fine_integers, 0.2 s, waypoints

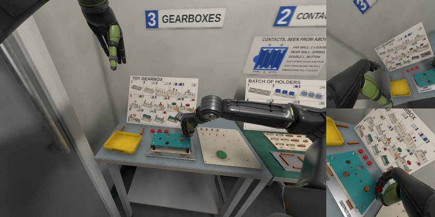R 442 -329 60, -2 -2 -100, 99 -15 -2, 17, tips 15 31 124, 24 62 125, 7 64 124, -10 40 58, -21 40 52. L 515 -80 388, 0 0 -100, -94 33 1, 96, tips 15 12 123, 21 -106 124, 4 -106 125, -13 -107 122, -28 -104 102. Base. Camera 103 -41 445, 79 -37 -50, -42 -91 0
44152,-32857,5961,-23794,-20482,470,1667,1461,3116,12382,2373,6210,12466,665,6355,12437,-957,4048,5774,-2107,4034,5218,51502,-8037,38792,18107,-25651,-96,9600,1510,1198,12309,2107,-10565,12424,400,-10619,12530,-1251,-10690,12154,-2812,-10438,10221,0,0,0

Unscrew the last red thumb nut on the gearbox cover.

44079,-32764,5657,-19411,-24545,410,214,1583,4773,11890,2297,5549,12260,635,5625,12202,-966,4071,5756,-2087,4084,5162,51537,-8033,38766,18099,-25639,-91,9600,1510,1198,12309,2107,-10565,12424,400,-10619,12530,-1251,-10690,12154,-2812,-10438,10221,6,10,6
